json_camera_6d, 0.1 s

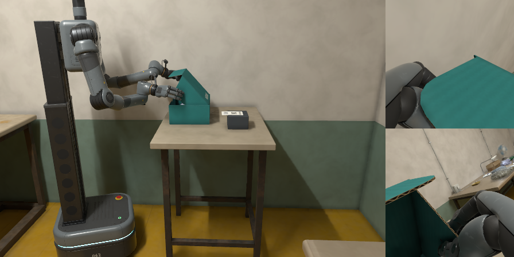R -67 -192 1695, 92 26 29, 29 6 -96, 0, tips 18 37 124, 24 55 125, 6 52 123, -13 57 120. L -47 -294 1970, 70 70 -11, -48 35 -80, 0, tips 18 -38 123, 24 -56 124, 6 -51 123, -13 -56 120. Base. Camera 1318, -1 -95 -31
{"right": {"position": [-0.067, -0.192, 1.695], "rotation": [0.266, -0.964, 0.024, 0.288, 0.056, -0.956], "gripper": 0.000, "thumb": [0.018, 0.037, 0.124], "index": [0.024, 0.055, 0.125], "middle": [0.006, 0.052, 0.123], "ring": [-0.013, 0.057, 0.120]}, "left": {"position": [-0.047, -0.294, 1.970], "rotation": [0.525, -0.619, -0.584, -0.480, 0.351, -0.804], "gripper": 0.000, "thumb": [0.018, -0.038, 0.123], "index": [0.024, -0.056, 0.124], "middle": [0.006, -0.051, 0.123], "ring": [-0.013, -0.056, 0.120]}, "base": [0.000, 0.000, 0.000]}

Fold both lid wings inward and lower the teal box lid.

{"right": {"position": [-0.067, -0.192, 1.695], "rotation": [0.265, -0.964, 0.027, 0.292, 0.053, -0.955], "gripper": 0.000, "thumb": [0.017, 0.045, 0.121], "index": [0.023, 0.047, 0.122], "middle": [0.006, 0.052, 0.123], "ring": [-0.014, 0.057, 0.120]}, "left": {"position": [-0.047, -0.293, 1.970], "rotation": [0.525, -0.617, -0.586, -0.483, 0.351, -0.802], "gripper": 0.001, "thumb": [0.018, -0.036, 0.123], "index": [0.024, -0.057, 0.124], "middle": [0.006, -0.053, 0.123], "ring": [-0.013, -0.058, 0.120]}, "base": [0.000, 0.000, 0.000]}
